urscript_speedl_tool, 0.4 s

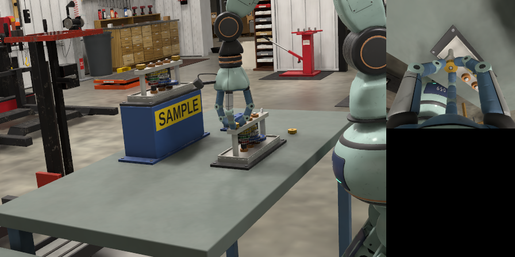R 82 326 1390, 0 100 0, 27 0 96, 21, tips 0 -19 145, 18 5 145, -13 12 145. Base. Camera 438, -2 23 97, 100 8 0

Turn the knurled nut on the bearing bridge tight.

speedl(in_tool([0.000, -0.001, 0.000, 0.01, 0.01, 0.05]), a=5)
rq_move(255)
set_thumb([-0.003, -0.050, 0.037])
set_index([0.071, 0.013, 0.058])
set_middle([-0.047, 0.051, 0.059])
set_base([0.000, 0.000, 0.000])
